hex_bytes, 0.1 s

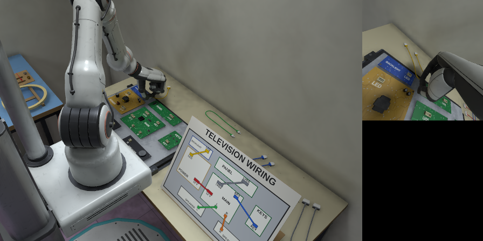R -128 919 1172, 7 99 -8, 78 0 63, 0, tips 24 58 155, 26 74 158, 9 64 89, -15 61 80, -31 59 72. Base. Camera 967, 0 67 74, 100 0 0

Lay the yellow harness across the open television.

7E67F381C80C820834FFF800800800800800800800800800800800800800800800800800800
